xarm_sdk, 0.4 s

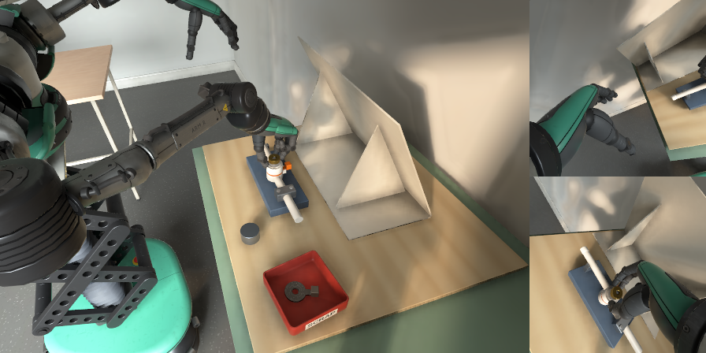R 517 -298 94, -1 -1 -100, 94 33 -1, 30, tips 14 25 124, 24 69 125, 6 71 126, -10 41 62, -21 39 57. L 495 -41 262, 0 0 -100, -100 0 0, 96, tips 15 12 123, 21 -106 124, 4 -106 125, -13 -107 122, -28 -104 102. Camera 268 -786 533, 31 67 -67, 89 -46 -5
right.set_servo_cartesian([516.5, -297.6, 94.1, -179.4, 0.5, 109.4])
right.set_gripper_position(268)
right.move_thumb(14.5, 24.7, 124.3)
right.move_index(23.8, 69.3, 125.1)
right.move_middle(5.7, 70.5, 125.6)
right.move_ring(-9.9, 41.2, 61.9)
right.move_little(-21.1, 38.9, 57.1)
left.set_servo_cartesian([495.2, -41.3, 262.0, 180.0, 0.0, -89.9])
left.set_gripper_position(850)
left.move_thumb(15.1, 12.0, 123.1)
left.move_index(21.1, -105.7, 124.2)
left.move_middle(4.0, -106.2, 125.3)
left.move_ring(-12.5, -106.9, 121.6)
left.move_little(-28.1, -104.4, 102.2)

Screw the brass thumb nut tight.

right.set_servo_cartesian([518.1, -300.6, 93.4, -179.6, -0.2, 151.7])
right.set_gripper_position(272)
right.move_thumb(14.5, 24.0, 124.4)
right.move_index(23.8, 69.4, 125.1)
right.move_middle(5.7, 70.4, 125.7)
right.move_ring(-9.9, 41.1, 65.4)
right.move_little(-21.0, 38.8, 59.6)
left.set_servo_cartesian([495.6, -40.9, 261.1, 179.9, 0.1, -89.9])
